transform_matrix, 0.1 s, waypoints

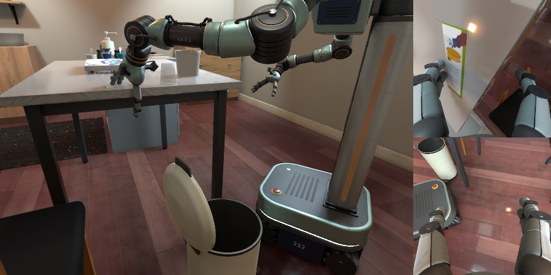R 400 -327 608, 26 69 -67, 94 -33 3, 126, tips 0 -75 146, 12 74 147, -12 74 147. L 581 545 720, 57 -14 -81, -79 20 -58, 126, tips 0 71 145, 12 -73 146, -12 -73 146. Camera -26 1046 896, 47 -79 -39, -86 -52 2
right matrix: 0.201 0.945 0.259 0.400 0.641 -0.327 0.695 -0.327 0.741 0.026 -0.671 0.608; gripper: 0.126; thumb: 0.000 -0.075 0.146; index: 0.012 0.074 0.147; middle: -0.012 0.074 0.147
left matrix: -0.242 -0.788 0.566 0.581 -0.970 0.200 -0.136 0.545 -0.005 -0.582 -0.813 0.720; gripper: 0.126; thumb: 0.000 0.071 0.145; index: 0.012 -0.073 0.146; middle: -0.012 -0.073 0.146

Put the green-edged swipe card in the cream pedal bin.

right matrix: 0.201 0.945 0.259 0.400 0.641 -0.327 0.694 -0.326 0.741 0.026 -0.671 0.608
left matrix: -0.128 -0.779 0.614 0.563 -0.992 0.101 -0.077 0.551 -0.002 -0.619 -0.786 0.715; gripper: 0.111; index: 0.012 -0.069 0.147; middle: -0.012 -0.068 0.147
